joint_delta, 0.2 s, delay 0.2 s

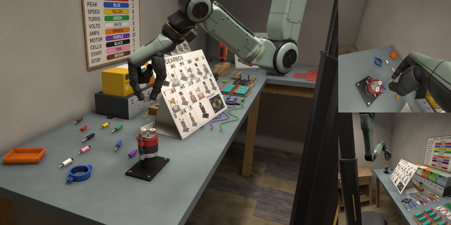R joints -37 0 122 -21 -90 23, 477 225 221, 1 -9 -100, 99 12 0, 3, tips 20 40 148, 21 71 150, 8 53 83, -14 50 74. Torso joints 819. Base. Camera 304 975 443, 14 -93 -34, -99 -15 1

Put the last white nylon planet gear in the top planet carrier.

R459482409480592575497t501504499i501497498m500500500r500500500 B500500500
